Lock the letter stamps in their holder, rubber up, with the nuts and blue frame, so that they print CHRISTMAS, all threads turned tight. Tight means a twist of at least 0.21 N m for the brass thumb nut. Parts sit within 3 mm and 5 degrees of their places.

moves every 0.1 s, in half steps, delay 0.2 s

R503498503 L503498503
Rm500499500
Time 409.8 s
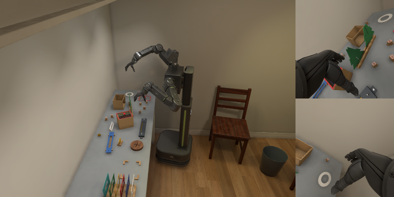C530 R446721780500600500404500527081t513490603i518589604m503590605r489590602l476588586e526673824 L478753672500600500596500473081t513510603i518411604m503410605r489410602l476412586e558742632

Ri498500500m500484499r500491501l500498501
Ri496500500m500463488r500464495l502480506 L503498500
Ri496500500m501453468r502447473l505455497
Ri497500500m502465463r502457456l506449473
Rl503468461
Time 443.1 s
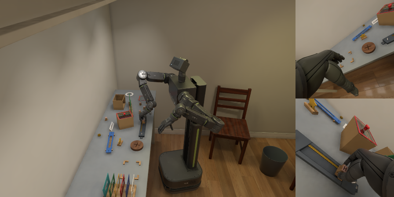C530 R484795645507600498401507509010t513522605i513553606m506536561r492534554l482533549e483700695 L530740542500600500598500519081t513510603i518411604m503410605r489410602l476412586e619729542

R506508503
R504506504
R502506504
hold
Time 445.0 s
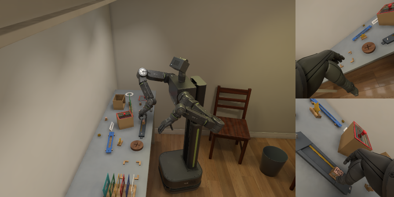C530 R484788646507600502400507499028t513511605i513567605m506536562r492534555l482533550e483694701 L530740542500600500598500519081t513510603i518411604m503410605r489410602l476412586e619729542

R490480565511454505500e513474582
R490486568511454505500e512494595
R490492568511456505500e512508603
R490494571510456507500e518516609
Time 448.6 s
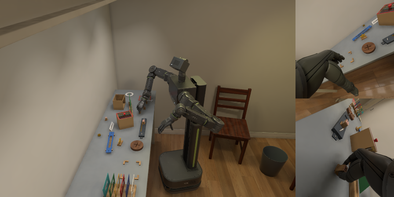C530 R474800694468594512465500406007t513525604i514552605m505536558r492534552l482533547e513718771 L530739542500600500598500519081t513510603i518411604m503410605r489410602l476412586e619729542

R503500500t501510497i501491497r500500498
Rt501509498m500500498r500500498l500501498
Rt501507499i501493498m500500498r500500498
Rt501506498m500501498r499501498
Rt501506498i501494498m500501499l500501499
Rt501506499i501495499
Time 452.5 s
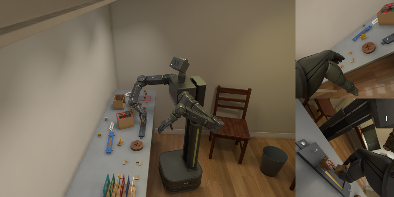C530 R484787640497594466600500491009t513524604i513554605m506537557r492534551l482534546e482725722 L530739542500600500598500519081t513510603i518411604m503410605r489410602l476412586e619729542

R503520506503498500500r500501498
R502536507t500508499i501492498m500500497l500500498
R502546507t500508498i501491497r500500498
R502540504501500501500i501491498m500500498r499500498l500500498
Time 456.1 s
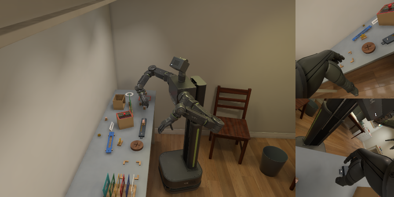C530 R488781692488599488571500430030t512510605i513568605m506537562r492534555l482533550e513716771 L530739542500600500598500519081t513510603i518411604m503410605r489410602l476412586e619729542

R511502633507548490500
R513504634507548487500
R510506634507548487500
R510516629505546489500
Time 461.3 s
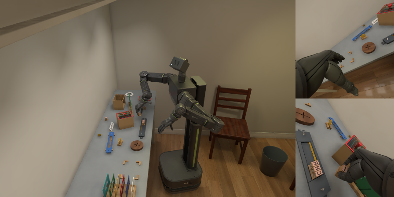C530 R475780655500600500410500457009t513523604i513553605m506536556r492535550l482534545e487721740 L530739542500600500598500519081t513510603i518411604m503410605r489410602l476412586e619729542

Rt500508498i501493498m500500499r500500499l500500499
Rm500500498
R502500504t501506498r500500498
Rt501505499i501494499r500501499l501501499
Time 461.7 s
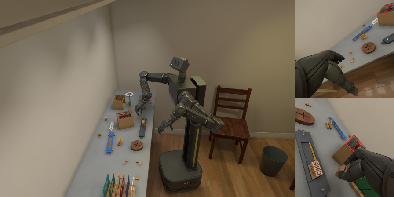C530 R475780655500600500410500457008t513524604i513553605m506537557r492535551l482533546e487721740 L530740542500600500598500519081t513510603i518411604m503410605r489410602l476412586e619729542

hold
R502498504t501507498i501493498m500500499
Rt501506499i501494498r500500499
Rt500504499i500496499
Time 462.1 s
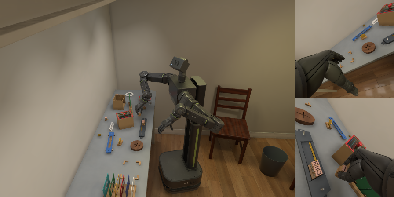C530 R475781656500600500410500457009t513524604i513552605m506537556r492535550l482534545e487721740 L530740542500600500598500519081t513510603i518411604m503410605r489410602l476412586e619729542

Ri500497499m500500501r500500501l500500501
Rt500504499m500500502
Rr500499502l500499501 B499505495
Rl500499501 B497514486
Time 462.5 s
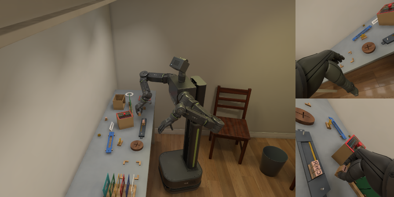C530 R475780656500600500410500457009t513523604i513553605m506537555r492535549l482534545e488721741 L530740542500600500598500519081t513510603i518411604m503410605r489410602l476412586e619729542

Rt500505499i501494499 B495525475
R504498493t500506499r500500499 B494534466
R504498493501500501500i501493498m500500499l500501499 B493542458
Ri501494498 B492549452
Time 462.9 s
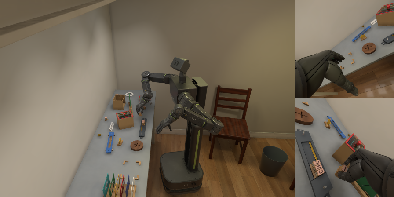C530 R476781656500600499408500461009t513524604i513553605m506537557r492534551l482533546e493721739 L527739540500600500599500515081t513510603i518411604m503410605r489410602l476412586e617729535

Rt500504499i500496499 B491555446
Rt500503499i500498499m500500501r500500501l501500501 B491558442
Rt500502500m500500502 B491560440
Ri500498500r500500502l500499502 B491560441
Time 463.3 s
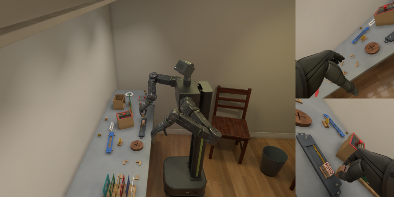C530 R485780650500600500403500477009t513523604i513552605m506537556r492534550l482534545e512721731 L516739527500600500600500498081t513510603i518411604m503410605r489410602l476412586e605729512

Rt501505499i501496499m500500502 B491558442
Rt501506499i501495499m499500500l500499500 B492554446
Rt501505499r500500499l500500499 B493549451
R502500504t500504499i500496499 B493543458
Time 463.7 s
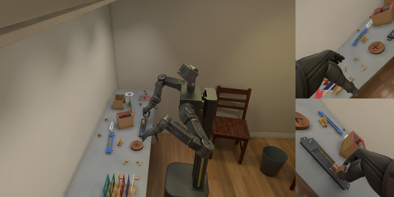C530 R493780642500600500400500494009t513524605i513553605m506537558r492534552l482533547e534721718 L501740516500600500598500480081t513510603i518411604m503410605r489410602l476412586e586729485

Rt500503499i500497499m500500501r499500500l501500500 B494535465
Rt500502500r500500501l501500501 B495525474
Ri500498500m500500502r500500502 B497515485
Ri500497500l500500501 B499506494
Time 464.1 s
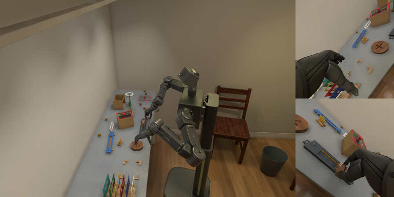C530 R497780636500600500400500506009t513523605i513553605m505537558r492534552l482533547e549721706 L489740510500600500595500469081t513510603i518411604m503410605r489410602l476412586e569729468

Rt500503499l500500501
Ri500497499
Rt500502499
Ri500498499m500500501r500500501l500500501
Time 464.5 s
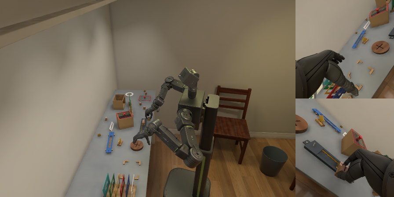C530 R497781637500600500400500508009t513523605i513553606m505537560r492534553l482533548e552721703 L488739510500600500594500467081t513510603i518411604m503410605r489410602l476412586e565729465

hold
hold
Rt500504500i500497500
Rt500505499i500496499m500500499r500500499l500500499
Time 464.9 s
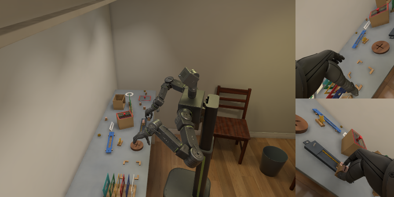C530 R497780636500600500400500508010t513523604i513553605m505537561r492534554l482533549e551721703 L488740510500600500594500467081t513510603i518411604m503410605r489410602l476412586e565729465

Ri501495499
Rt500503499
Ri500497499
hold
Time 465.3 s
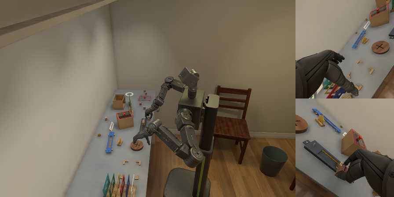C530 R497781636500600500400500508009t513524605i513553606m505537560r492534553l482533548e551721703 L488739510500600500594500467081t513510603i518411604m503410605r489410602l476412586e565729465

R499500501t500502500
R483504500i500498500m500500501
R465508499r500500501l501500501
R439514500
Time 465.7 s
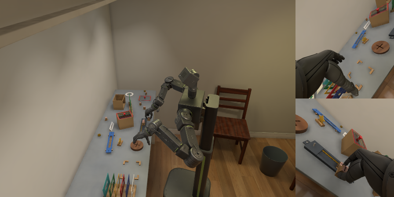C530 R497781636500600500400500508010t513523605i513553605m505537560r492534553l482533548e551721703 L488740510500600500594500467081t513510603i518411604m503410605r489410602l476412586e565729465

R426520499499502501500
R442528500i500498499
R465532499
R487524502m500500501
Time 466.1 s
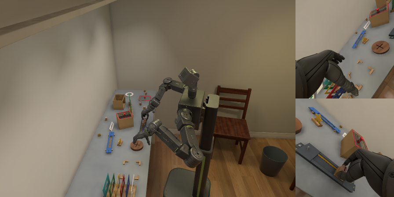C530 R487783636500600500400500509010t513523605i513553606m505537561r492534554l482533549e547722700 L488740510500600500594500467081t513510603i518411604m503410605r489410602l476412586e565729465

hold
hold
hold
R501502501
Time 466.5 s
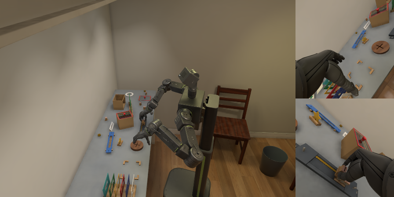C530 R484787636500600499400500509010t513523605i513553605m505537562r492534554l483533549e545725698 L488739510500600500594500467081t513510603i518411604m503410605r489410602l476412586e565729465

R499508501e496500496
R499518501e496504496
R499532501e494514492
R500544503e498520496
R502542504
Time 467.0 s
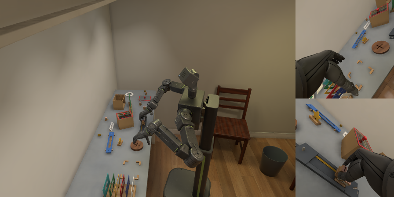C530 R484788636499600500400500509010t513523605i513553605m505537562r492534554l483533549e545725698 L488740510500600500594500467081t513510603i518411604m503410605r489410602l476412586e565729465

R503530503
R504516501
R506508500
R504506501
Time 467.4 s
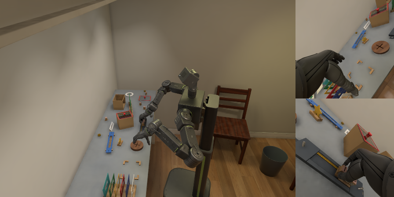C530 R483795636500600499400500509010t513523605i513553605m505537562r492534554l483533549e545729697 L488740510500600500594500467081t513510603i518411604m503410605r489410602l476412586e565729465

R504506501
R503506503
hold
hold
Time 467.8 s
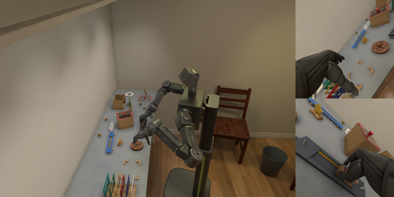C530 R484796636499600499400500509010t512523605i513553605m505537562r492534554l483533549e545730697 L488739510500600500594500467081t513510603i518411604m503410605r489410602l476412586e565729465

hold
hold
R501494501
R501488501
R501482501
